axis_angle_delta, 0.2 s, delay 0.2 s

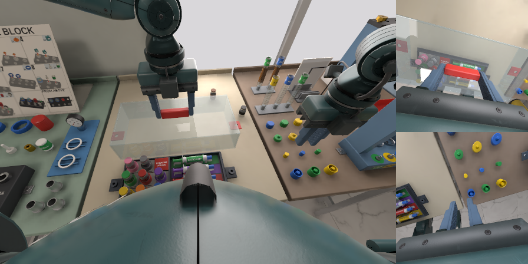R 328 -264 996, 0 0 -100, 2 -100 0, 22. L 390 58 1032, 0 -1 -100, 12 -99 1, 69. Base. Head 0 52. Camera 105 0 1313, 62 0 -79, 0 -100 0

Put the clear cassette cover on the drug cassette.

right position: 0.0 0.0 0.0
left position: -9.4 1.0 -1.2; rotation: 0.13 0.99 -0.04 0.3; gripper: 5.9
base: 0.0 0.0 0.0
head: 0.0 -0.1
